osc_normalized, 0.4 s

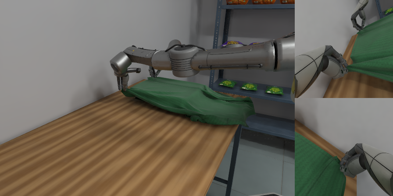R 896 -143 81, 12 0 -99, 99 6 12, 0, tips 18 47 131, 25 62 134, 6 61 134, -11 58 132. L 896 158 77, 15 -17 -98, -64 73 -22, 0, tips 18 -46 133, 25 -62 135, 6 -62 135, -11 -57 131. Base. Camera 119 1051 475, 53 -76 -36, -82 -57 0

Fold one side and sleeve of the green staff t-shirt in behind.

[0.017, -0.001, 0.001, 0.000, 0.000, 0.000, 1.00, -0.006, -0.044, 0.025, 0.002, 0.024, 0.013, 0.001, 0.011, 0.008, 0.000, 0.007, 0.000, 0.002, 0.000, -0.003, 0.000, 0.000, 0.000, 0.99, 0.000, 0.000, 0.000, 0.000, 0.000, 0.000, 0.000, 0.000, 0.000, 0.000, 0.000, 0.000, 0.000, 0.000, 0.000]
